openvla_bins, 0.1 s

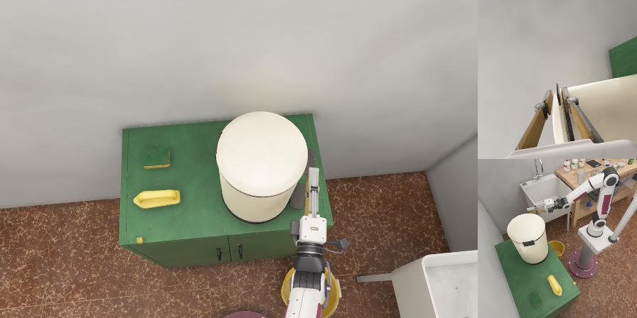R 195 47 957, 11 -92 38, 0 38 93, 24. Camera 1258, 0 -38 -93

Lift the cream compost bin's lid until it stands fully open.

128 124 130 128 127 128 35
